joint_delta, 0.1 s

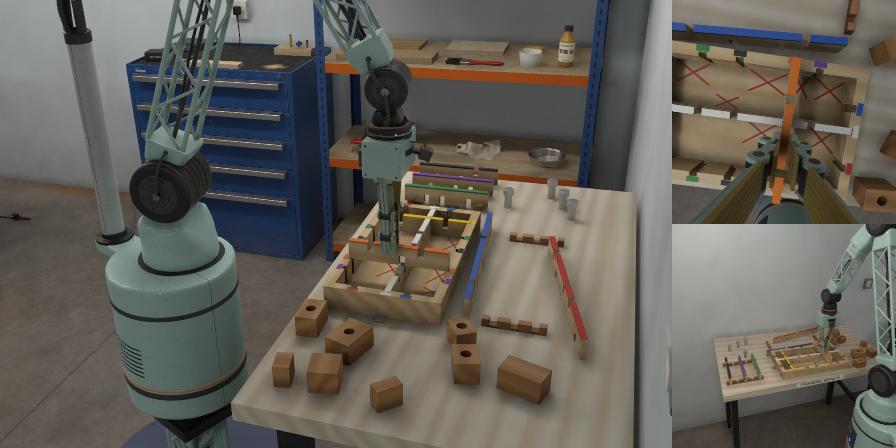R joints 58 15 135 -1 30 8, 285 -409 942, -1 0 -100, -91 -42 1, 11. Torso joints 21. Base. Camera -787 -1360 1682, 62 65 -44, 71 -71 -4

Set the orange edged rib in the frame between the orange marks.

R500505504500490500489 B500500500
